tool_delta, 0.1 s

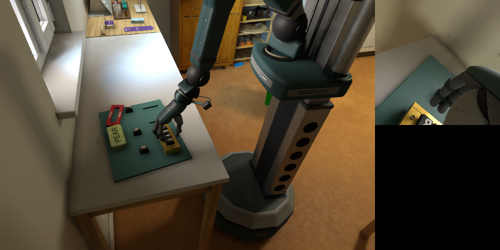R -46 606 607, 3 100 -6, -92 0 -40, 37, tips 15 21 125, 22 72 126, 4 73 126. Camera 1479, 2 67 74, 100 -3 0

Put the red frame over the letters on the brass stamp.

R501500491500500500499t500500500i500500500m500500500
